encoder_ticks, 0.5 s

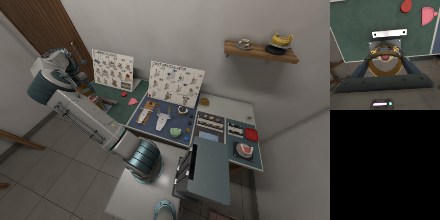R joints 10 54 -43 60 34 78 47, 631 -317 212, 0 0 -100, -100 5 0, 96. Torso joints 581. Base. Head -74 54. Camera -55 80 733, 17 -57 -80, -96 -28 0
2158,2663,1563,2727,2436,2930,2577,96,581,0,0,2048,1211,2657

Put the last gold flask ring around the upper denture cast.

2151,2690,1584,2781,2449,2853,2559,86,581,0,0,2048,1211,2657
